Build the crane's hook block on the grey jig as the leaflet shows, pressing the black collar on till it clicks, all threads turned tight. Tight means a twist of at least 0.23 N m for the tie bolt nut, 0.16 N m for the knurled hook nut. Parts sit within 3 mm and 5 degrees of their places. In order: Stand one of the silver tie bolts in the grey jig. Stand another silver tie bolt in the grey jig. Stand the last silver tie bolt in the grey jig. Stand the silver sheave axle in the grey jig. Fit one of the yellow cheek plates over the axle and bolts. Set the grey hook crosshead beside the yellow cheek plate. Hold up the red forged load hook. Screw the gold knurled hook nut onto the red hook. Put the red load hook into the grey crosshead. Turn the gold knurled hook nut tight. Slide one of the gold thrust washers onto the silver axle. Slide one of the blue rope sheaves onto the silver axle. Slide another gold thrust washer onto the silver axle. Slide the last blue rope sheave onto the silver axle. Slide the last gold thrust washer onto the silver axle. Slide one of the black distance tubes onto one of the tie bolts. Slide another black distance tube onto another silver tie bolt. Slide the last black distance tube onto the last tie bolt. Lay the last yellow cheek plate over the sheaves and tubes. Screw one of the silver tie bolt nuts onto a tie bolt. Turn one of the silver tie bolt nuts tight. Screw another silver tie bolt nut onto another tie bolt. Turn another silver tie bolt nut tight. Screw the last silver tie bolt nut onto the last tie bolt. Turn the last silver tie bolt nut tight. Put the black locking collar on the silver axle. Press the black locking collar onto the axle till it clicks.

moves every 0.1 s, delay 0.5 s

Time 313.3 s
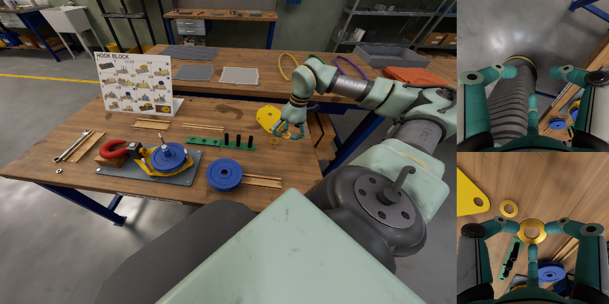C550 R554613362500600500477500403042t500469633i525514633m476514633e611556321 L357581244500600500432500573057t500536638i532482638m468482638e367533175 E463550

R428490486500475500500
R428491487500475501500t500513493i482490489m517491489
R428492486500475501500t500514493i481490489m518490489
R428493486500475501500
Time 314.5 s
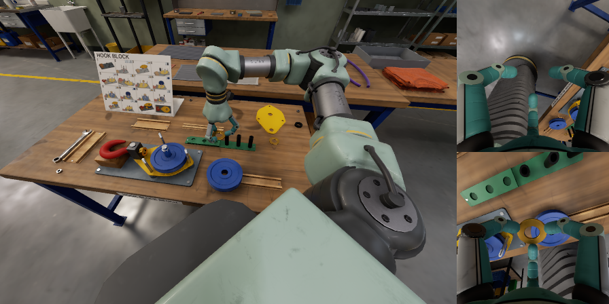C550 R486604350500600500556500417042t500469633i525514633m476514633e556547354 L358581244500600500432500573057t500536638i532482638m468482638e368533174 E463550

R439503488500479501500
R451505491501482501500
R467506494501488501500
hold
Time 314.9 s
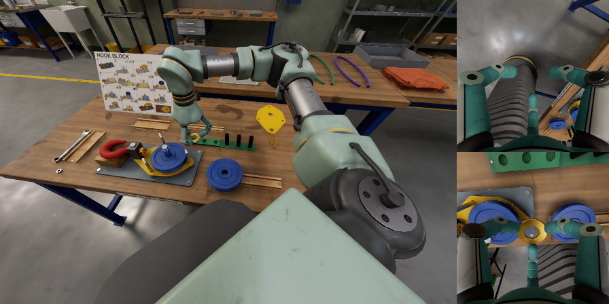C550 R463603347500600500576499435042t500469633i525514633m476514633e533545355 L358581244500600500432500573057t500536638i532482638m468482638e368533174 E463550

R494501498500497501500
hold
hold
hold
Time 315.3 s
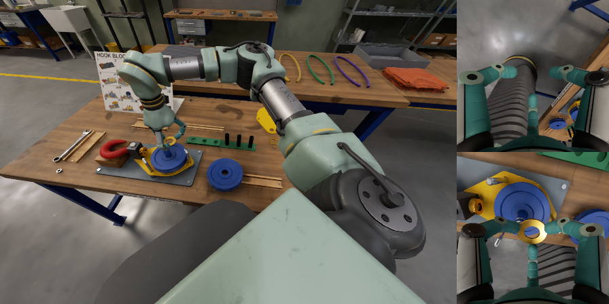C550 R443604343500600500590499455042t500469633i525514633m476514633e513544351 L358581244501600500432500573057t500536638i532482638m468482638e368533174 E463550

hold
hold
R503499500
hold
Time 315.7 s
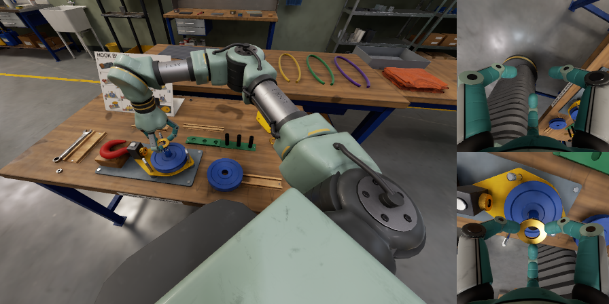C550 R438606342500600500592500461042t500469633i525514633m476514633e509545350 L358581244500600500432500573057t500536638i532482638m468482638e368533174 E463550

hold
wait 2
R502500501
R503502502
R503506502
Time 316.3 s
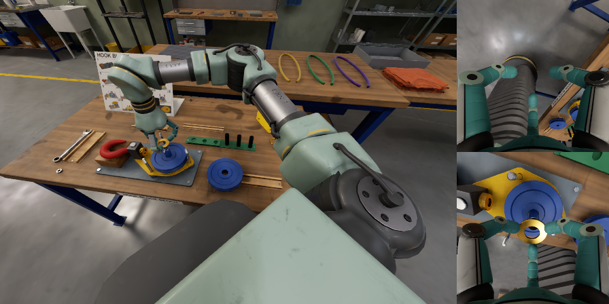C550 R438606342500600500592500461042t500469633i525514633m476514633e509545350 L358581244501600500432500573057t500536638i532482638m468482638e368533174 E463550

R503510501
R502514500
R502518499
R501526499
R501533500
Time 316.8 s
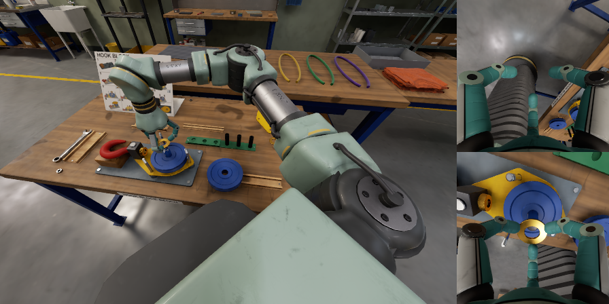C550 R439606342500600500592500461042t500469633i525514633m476514633e509545350 L358581244501600500432500573057t500536638i532482638m468482638e368533174 E463550

R502533500
R502527500
R502516500
hold
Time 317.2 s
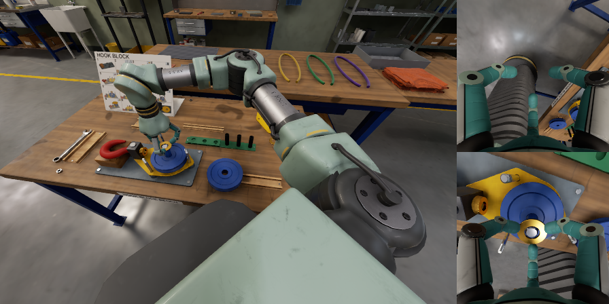C550 R439611343500600500592500461042t500469633i525514633m476514633e509547350 L358581244501600500432500573057t500536638i532482638m468482638e368533174 E463550

hold
hold
hold
Rt500509495i487493493m512493494
